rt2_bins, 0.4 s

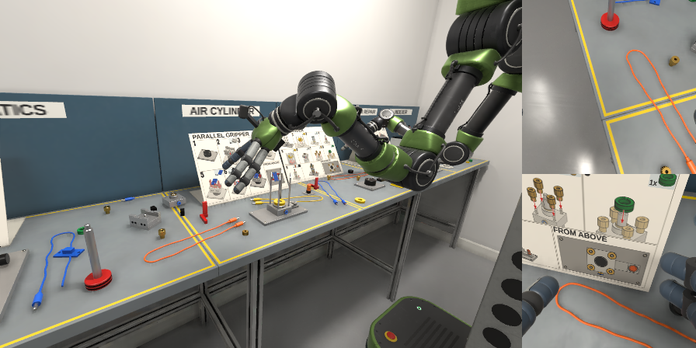R 638 -69 169, 65 20 -73, 29 -96 0, 76, tips 0 -47 146, 12 46 147, -12 46 147. L 297 822 240, 24 65 -72, 94 -35 0, 126, tips 0 75 145, 12 -74 147, -12 -74 147. Base. Camera -148 1049 388, 79 -55 -29, -56 -83 3

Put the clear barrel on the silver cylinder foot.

0 166 64 125 131 119 108 97 128 128 128 128 128 128 128 128 128 128 128 128 128 128 128 0 128 128 128 128 128 128 128 128 128 128 128 128
